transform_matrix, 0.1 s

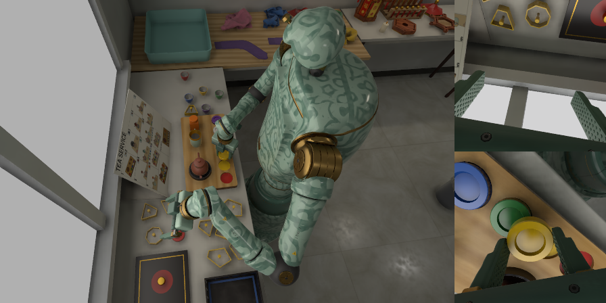R 287 -45 71, 0 0 -100, -89 46 0, 55. L 466 332 270, 64 0 -77, -1 100 0, 110. Base. Camera 298 578 1095, -2 -53 -85, -100 -3 4
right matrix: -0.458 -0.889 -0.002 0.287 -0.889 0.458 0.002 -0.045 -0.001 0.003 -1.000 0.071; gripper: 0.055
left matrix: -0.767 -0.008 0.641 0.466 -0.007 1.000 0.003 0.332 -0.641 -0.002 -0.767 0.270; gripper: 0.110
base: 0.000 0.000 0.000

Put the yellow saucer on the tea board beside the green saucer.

right matrix: -0.451 -0.893 -0.002 0.283 -0.893 0.451 0.003 -0.012 -0.002 0.003 -1.000 0.060; gripper: 0.046
left matrix: -0.767 -0.007 0.641 0.466 -0.007 1.000 0.002 0.331 -0.641 -0.003 -0.767 0.270
